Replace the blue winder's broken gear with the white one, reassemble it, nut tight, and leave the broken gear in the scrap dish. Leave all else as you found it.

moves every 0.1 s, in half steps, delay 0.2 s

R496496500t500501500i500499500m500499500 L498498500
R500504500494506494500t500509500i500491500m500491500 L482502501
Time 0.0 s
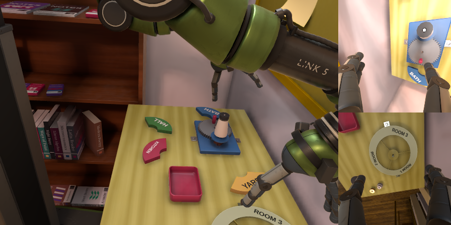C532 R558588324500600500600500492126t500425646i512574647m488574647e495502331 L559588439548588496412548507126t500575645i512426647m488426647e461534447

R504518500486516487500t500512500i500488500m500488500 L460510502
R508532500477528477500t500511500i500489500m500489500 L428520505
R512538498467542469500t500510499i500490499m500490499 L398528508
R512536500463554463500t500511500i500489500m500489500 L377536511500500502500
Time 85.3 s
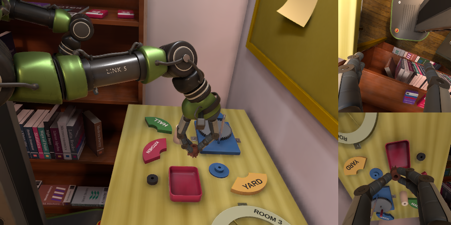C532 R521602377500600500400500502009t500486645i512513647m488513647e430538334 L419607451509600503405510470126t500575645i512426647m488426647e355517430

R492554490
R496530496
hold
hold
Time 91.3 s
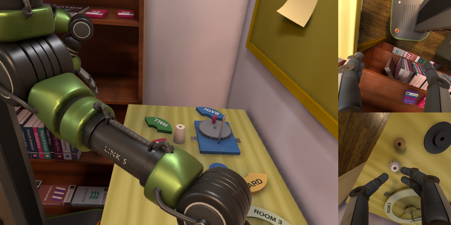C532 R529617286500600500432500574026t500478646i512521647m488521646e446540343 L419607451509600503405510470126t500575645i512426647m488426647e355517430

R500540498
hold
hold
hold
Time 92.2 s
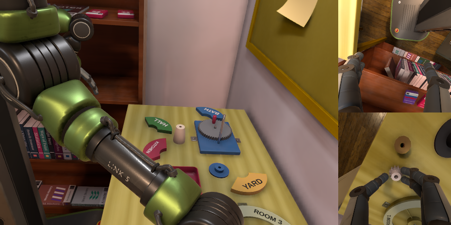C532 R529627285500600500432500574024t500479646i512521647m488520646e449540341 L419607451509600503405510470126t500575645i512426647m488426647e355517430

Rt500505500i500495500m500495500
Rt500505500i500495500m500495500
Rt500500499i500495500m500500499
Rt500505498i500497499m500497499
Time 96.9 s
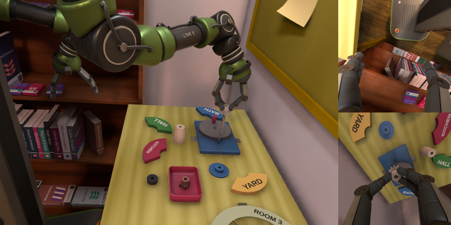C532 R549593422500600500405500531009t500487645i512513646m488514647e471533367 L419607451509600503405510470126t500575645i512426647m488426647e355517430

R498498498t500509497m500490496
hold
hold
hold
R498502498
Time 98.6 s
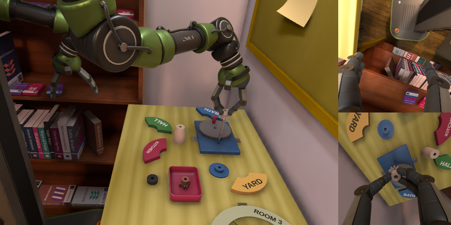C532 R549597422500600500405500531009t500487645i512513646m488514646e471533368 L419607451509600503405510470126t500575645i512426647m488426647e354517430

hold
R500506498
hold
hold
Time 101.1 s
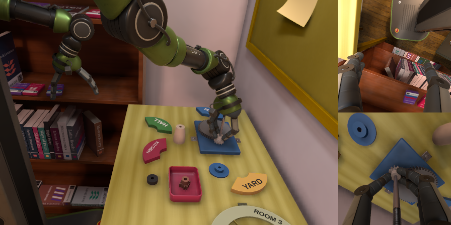C532 R549622421500600500425500566009t500486645i512513646m488513646e482525380 L419607451509600503405510470126t500575645i512426647m488426647e355517430

hold
hold
hold
R498500500t500507497i500494498m500494498
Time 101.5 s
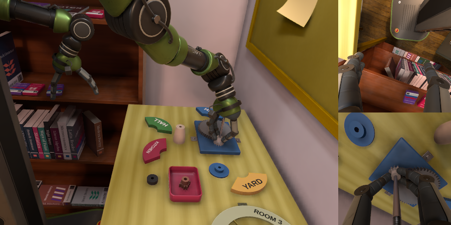C532 R549623421500600500426500567009t500486645i512513646m488513646e484523381 L419607451509600503405510470126t500575645i512426647m488426647e354517430

Rt500502499i500498499m500498499
Rt500499500i500501500m500501500
R498496498t500498500i500502500m500502500
R500474498t500497500i500504500m500503500
R500444498t500496500i500505500m500504500
R498410498t500494500i500507500m500506500
R498386498i500505500
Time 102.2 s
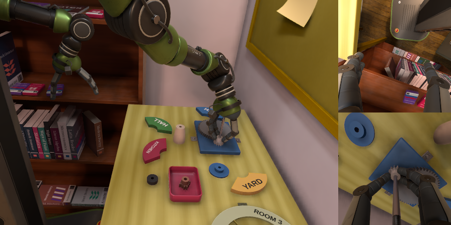C532 R549623422500600500426500567014t500483646i512515646m488515646e483524381 L419607451509600503405510470126t500575645i512426647m488426647e355517430

R496376498
R496378496t500499500
R495400482500494500500
R493430464500488500500
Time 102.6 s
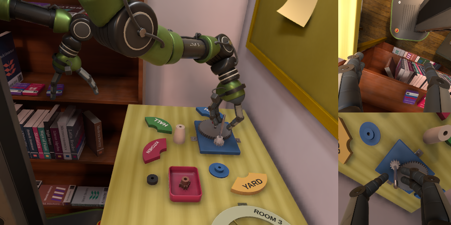C532 R549607422500600500426500567026t500478646i512521646m488521646e477529375 L419607451509600503405510470126t500575645i512426647m488426647e354517430

R490460436498474500500
R487482411498462500500
R486500399500454500500
R486516399500452500500
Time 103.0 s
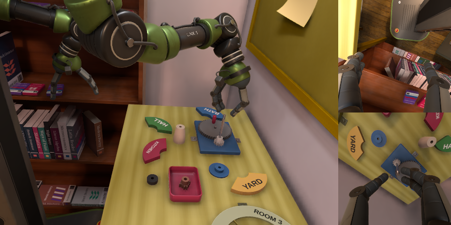C532 R549594417500600500422500563026t500478646i512521646m488521646e472532369 L419607451509600503405510470126t500575645i512426647m488426647e355517430

R487538409500456500500
R489562422500462500500
R490588440
R492606454
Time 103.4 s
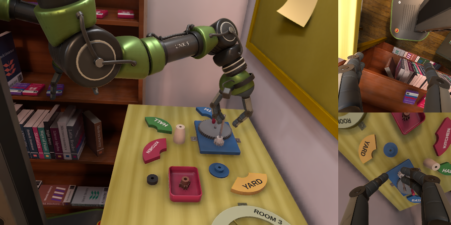C532 R547596402500600500409500541026t500478646i512521646m488521646e463537357 L419607451509600503405510470126t500575645i512426647m488426647e355517430

R495606472
R497594482500498498500
R496562492
R496534496
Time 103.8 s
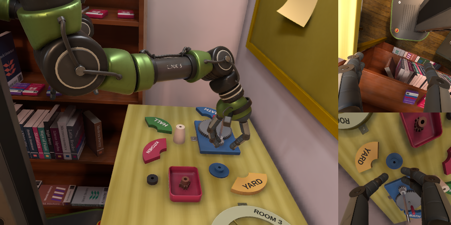C532 R546611393499600500405499532026t500478646i512521646m488521646e459538352 L419607451509600503405510470126t500575645i512426647m488426647e354517430

hold
hold
hold
hold
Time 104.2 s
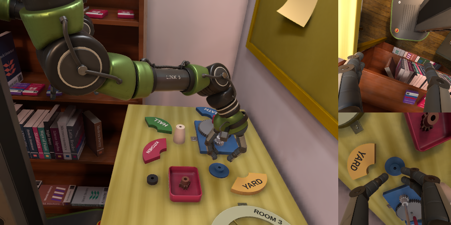C532 R545619392500600500405500531026t500478646i512521646m488521646e459538353 L419607451509600503405510470126t500575645i512426647m488426647e354517430

R500518498
R500536496
R500550496
R500552498
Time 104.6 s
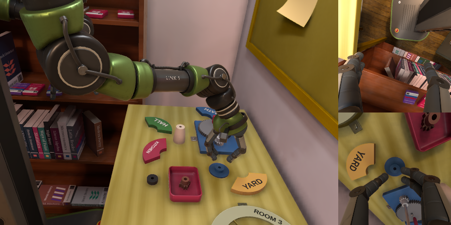C532 R545620392500600500405500531026t500478646i512521646m488521646e460538353 L419607451509600503405510470126t500575645i512426647m488426647e354517430

R498544498
R498534498
hold
hold
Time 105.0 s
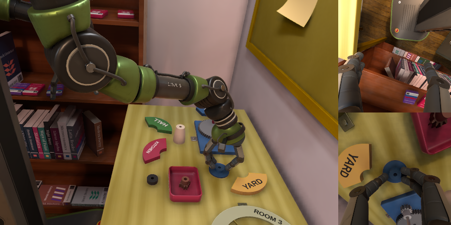C532 R545628392500600500405500531026t500478646i512521646m488521646e462538354 L419607451509600503405510470126t500575645i512426647m488426647e354517430

hold
hold
Rt500504500i500497500m500497500
Rt500505500i500496500m500496500
hold
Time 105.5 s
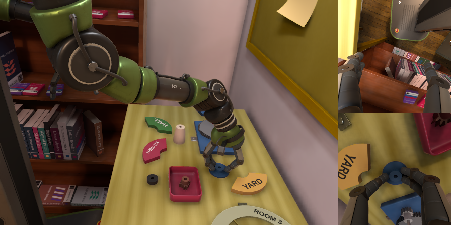C532 R546630392500600500405500531026t500478645i512521646m488521646e463537355 L419607451509600503405510470126t500575645i512426647m488426647e355517430

Rt500505500i500496500m500501500
Rt500499500i500496500
Rt500502499i500499500m500498499
Rt500505498i500497499m500495499
Rt500507498m500494499
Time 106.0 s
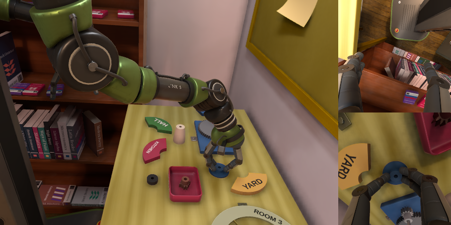C532 R546630392500600500405500531020t500481645i512518647m488520646e463537355 L419607451509600503405510470126t500575645i512426647m488426647e355517430

R498498500t500506498i500497499m500496499
R498476500m500496499
R498446500i500496499
R500408504
R502380510
R501364520
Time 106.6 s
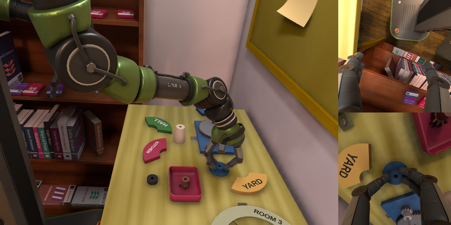C532 R545627392500600500405500531018t500483645i512518646m488519646e462538354 L419607451509600503405510470126t500575645i512426647m488426647e355517430

R503360534
R504372556
R509390582
R512424609
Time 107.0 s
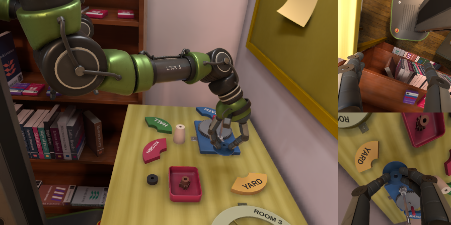C532 R546607395501600500405501531018t500483645i512518646m488519646e458538352 L419607451509600503405510470126t500575645i512426647m488426647e355517430

R513456625
R512490613
R509512588
R504516552
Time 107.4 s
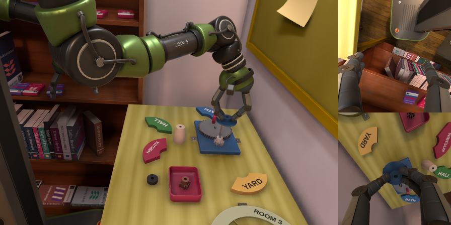C532 R548593410500600500405500531018t500483645i512518646m488519646e465536360 L419607451509600503405510470126t500575645i512426647m488426647e354517431

R501510526
hold
hold
hold
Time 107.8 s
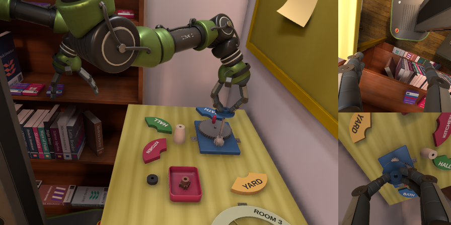C532 R549595421500600499405500531018t500483645i512518646m488519646e470533367 L419607451509600503405510470126t500575645i512426647m488426647e354517431

hold
hold
R500502498
R500504496
R500506496
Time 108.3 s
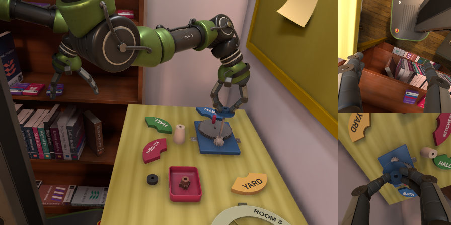C532 R549595422500600500405500531018t500483645i512518646m488519646e470533367 L419607451509600503405510470126t500575645i512426647m488426647e354517430

R500508498
R500510498
R500512498
R498512498
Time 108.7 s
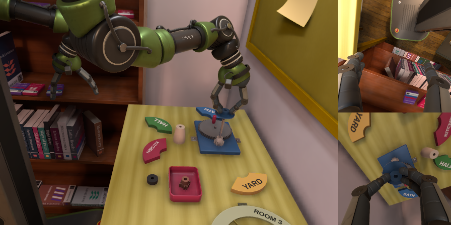C532 R549596421500600500405500531018t500483645i512518646m488519646e470533367 L419607451509600503405510470126t500575645i512426647m488426647e354517430

R498512498
R498512498
R498512500
R500512500
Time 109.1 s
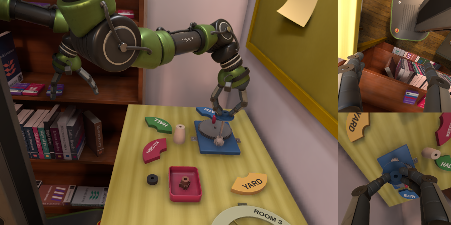C532 R549598421500600500405500531018t500483645i512518646m488519646e471533367 L419607451509600503405510470126t500575645i512426647m488426647e354517430

R498512500
R498512498
R498512498
hold
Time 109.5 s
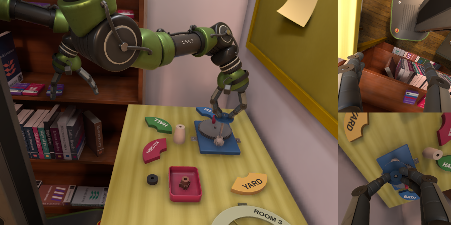C532 R549600422500600500405500531018t500483645i512518646m488519646e471533368 L419607451509600503405510470126t500575645i512426647m488426647e355517430

hold
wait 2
R496504498
R494500500
R492498500
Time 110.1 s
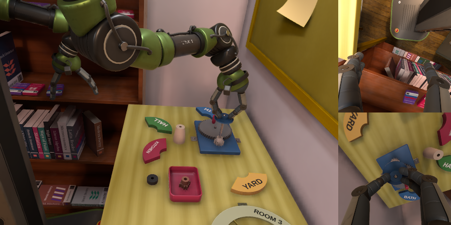C532 R549601422500600500405500531018t500483645i512517646m488519646e471533368 L419607451509600503405510470126t500575645i512426647m488426647e355517430

hold
R496498500
R502498498
R506498496
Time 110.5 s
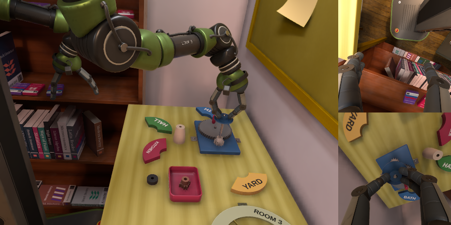C532 R549601422500600500405500531018t500482645i512517646m488519646e470533368 L419607451509600503405510470126t500575645i512426647m488426647e355517430

R508498496
hold
Rt500504499i500496498
R498498496
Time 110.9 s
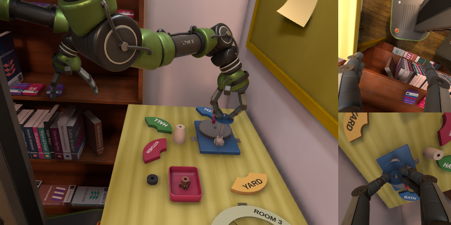C532 R550601421500600500405500531018t500483645i512518646m488520646e471533368 L419607451509600503405510470126t500575645i512426647m488426647e354517430

R494500494
hold
hold
R498498500
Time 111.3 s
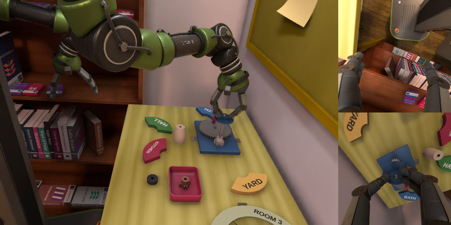C532 R549601421500600500405500531019t500483645i512518646m488520646e471533368 L419607451509600503405510470126t500575645i512426647m488426647e354517430

R500498504
R500500506
R500500506
R500502502
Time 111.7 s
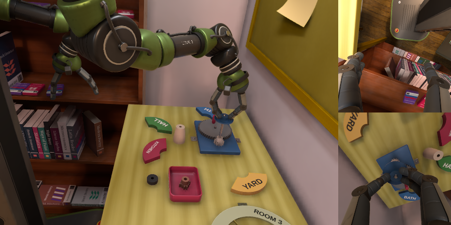C532 R549601421500600500405500531018t500483645i512517646m488520646e471533368 L419607451509600503405510470126t500575645i512426647m488426647e354517430

R498504498
hold
hold
hold
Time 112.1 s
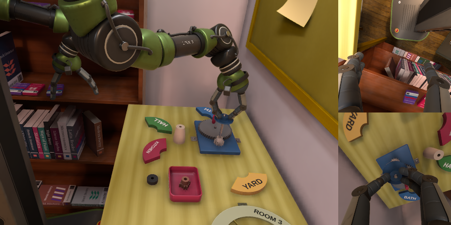C532 R549601422500600500405500531018t500483645i512517646m488519646e471533368 L419607451509600503405510470126t500575645i512426647m488426647e355517430

hold
R498516498
R498536498
R498560498
R498574498
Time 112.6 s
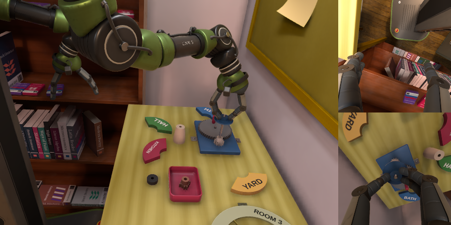C532 R549602422500600500405500531018t500483645i512517646m488519646e471533368 L419607451509600503405510470126t500575645i512426647m488426647e355517430

R498572498
R500560498
R498544498
R498532498
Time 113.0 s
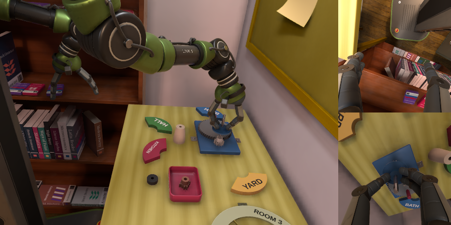C532 R549613421500600500405500531018t500483645i512517646m488519646e473532370 L419607451509600503405510470126t500575645i512426647m488426647e354517430

R498518500
hold
hold
hold
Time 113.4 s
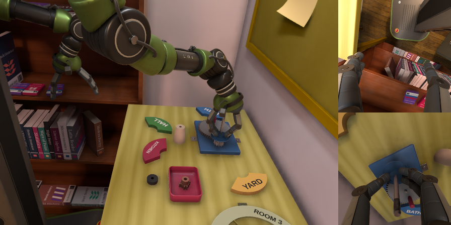C532 R549619421500600500405500531018t500483645i512517646m488519646e475531371 L419607451509600503405510470126t500575645i512426647m488426647e354517430

R498502498
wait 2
Rt500502499i500498499m500497499
Rt500501500i500499500m500499500
Rt500499500i500501500m500501500
R500498498t500497500i500503500m500503500
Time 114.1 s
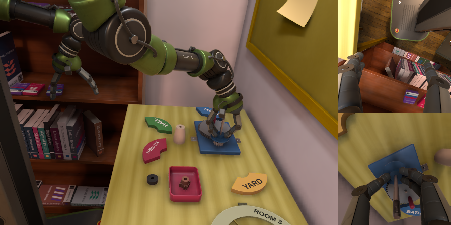C532 R549619422500600500405500531019t500482645i512518646m488519646e475531372 L419607451509600503405510470126t500575645i512426647m488426647e355517430

R500478498t500496500i500504500m500504500
R498452498t500492500i500507500m500507500
R498418500t500491500i500507500m500507500
R498396500m500504500
R496388500i500503500m500502500
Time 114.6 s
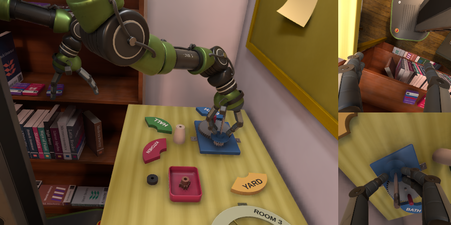C532 R549615421500600500405500531030t500476645i512523646m488525646e474531371 L419607451509600503405510470126t500575645i512426647m488426647e355517430

R492394500
R468418503
R440444508
R405470514
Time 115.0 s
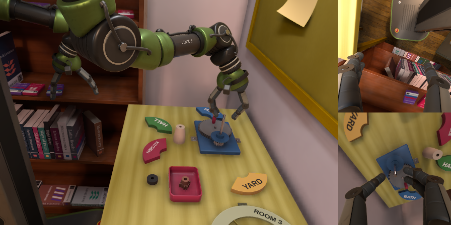C532 R549598422500600500405500531039t500471645i512527646m488528646e471533368 L419607451509600503405510470126t500575645i512426647m488426647e355517430

R383490515
R375512517
R377532517
R395558514500500502500
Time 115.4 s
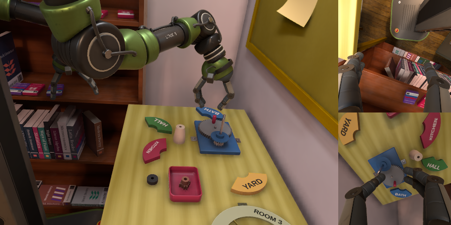C532 R535594424501600500405501531039t500471645i512527646m488528646e463536364 L419607451509600503405510470126t500575645i512426647m488426647e355517430

R418578511
R446586506
R470580503
R486556501
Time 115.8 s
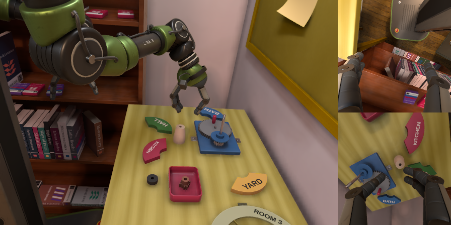C532 R518603426500600500405500531039t500471645i512527646m488528646e456538360 L419607451509600503405510470126t500575645i512426647m488426647e355517430

R494530500
hold
hold
hold
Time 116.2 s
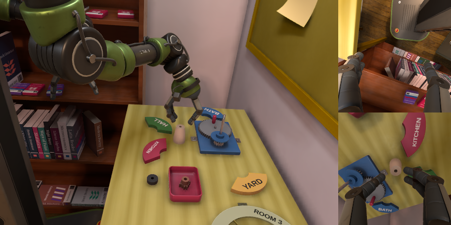C532 R516611427500600500405500531039t500471645i512527646m488528646e456538360 L419607451509600503405510470126t500575645i512426647m488426647e354517430

R498500498
R498504498
R498522500
R496544500
R496556500
R498556500
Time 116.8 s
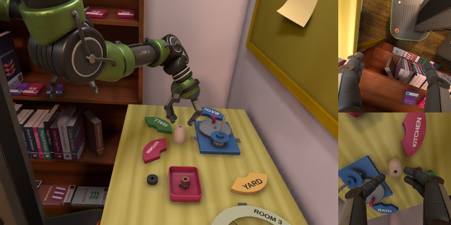C532 R516613427500600500405500531039t500471645i512527646m488528646e456538360 L419607451509600503405510470126t500575645i512426647m488426647e355517430

R498540498
R500522498
hold
hold
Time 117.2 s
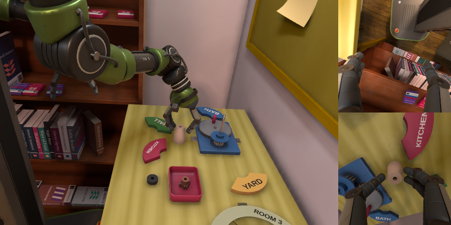C532 R515621427500600500405500531039t500471645i512527646m488528646e457537362 L419607451509600503405510470126t500575645i512426647m488426647e354517430

hold
Rt500504500i500497500m500496500
Ri500496500
Rt500504500m500496500
Rt500504500i500496500m500496500
